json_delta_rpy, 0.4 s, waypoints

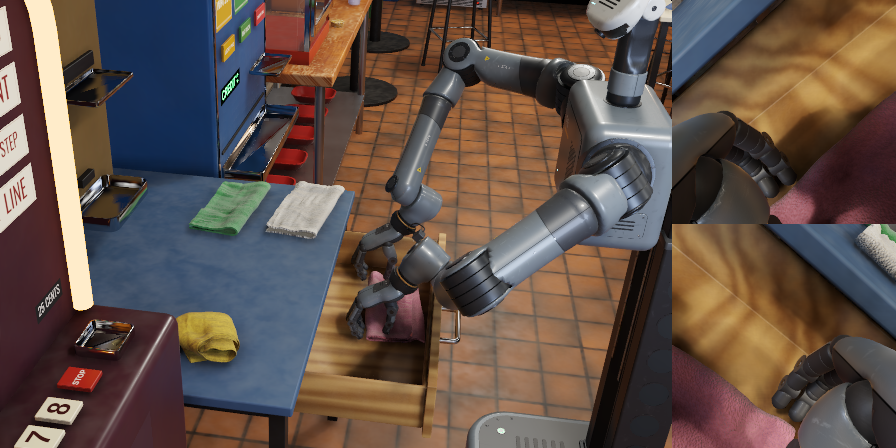R 499 -166 656, -3 0 -100, 100 1 -3, 39, tips 17 19 124, 26 74 125, 6 74 125, -15 74 121. L 483 41 648, -3 2 -100, -100 -2 3, 38, tips 17 -19 124, 26 -74 125, 6 -74 125, -15 -74 121. Base. Camera 400 1498 1705, 10 -87 -48, -99 -14 3

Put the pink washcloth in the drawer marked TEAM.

{"right": {"position": {"x": 0.1, "y": 0.1, "z": -2.6}, "grip": 0.41, "thumb": {"thumb_x": -0.2, "thumb_y": -0.3, "thumb_z": 0.0}, "index": {"index_x": -0.3, "index_y": 0.0, "index_z": 0.0}, "middle": {"middle_x": 0.0, "middle_y": 0.1, "middle_z": 0.0}, "ring": {"ring_x": 0.4, "ring_y": 0.1, "ring_z": 0.0}}, "left": {"position": {"x": -0.1, "y": -0.1, "z": -3.1}, "rotation": {"roll": 0.0, "pitch": -0.1, "yaw": 0.0}, "thumb": {"thumb_x": 0.3, "thumb_y": -0.2, "thumb_z": -0.6}, "index": {"index_x": -0.3, "index_y": -0.2, "index_z": 0.0}, "middle": {"middle_x": 0.0, "middle_y": 0.1, "middle_z": 0.3}, "ring": {"ring_x": 0.4, "ring_y": -0.1, "ring_z": -0.1}}, "base": {"forward": -0.1, "left": 0.0, "turn_left": 0.0}}
